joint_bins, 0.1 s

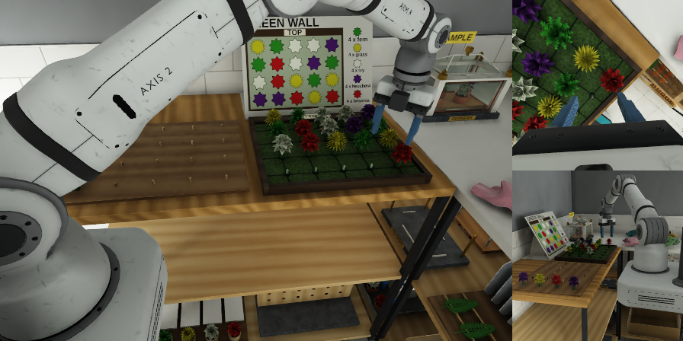R joints 61 56 59 0 65 -18, 403 -617 114, 0 -1 -100, -68 -74 1, 68. Torso joints 512. Base. Camera -199 -246 499, 78 -7 -62, -8 -100 2

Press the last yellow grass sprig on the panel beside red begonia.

123 119 146 128 119 133 158 128 128 128 128
